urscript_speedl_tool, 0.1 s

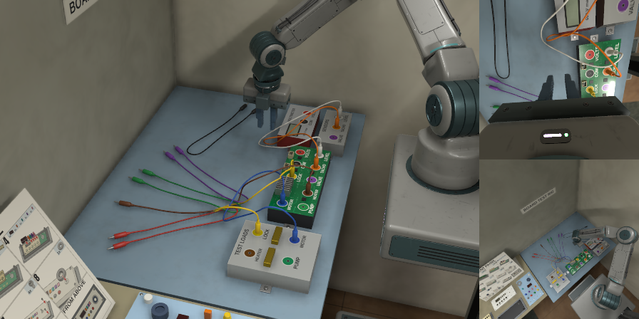R 83 875 1375, 4 99 11, 94 0 -33, 22. Base. Camera 1008, 1 58 81, 100 -1 0

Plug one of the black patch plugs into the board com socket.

speedl(in_tool([0.187, -0.127, 0.079, -0.05, 0.59, 0.13]), a=5)
rq_move(203)
set_base([0.000, 0.000, 0.00])
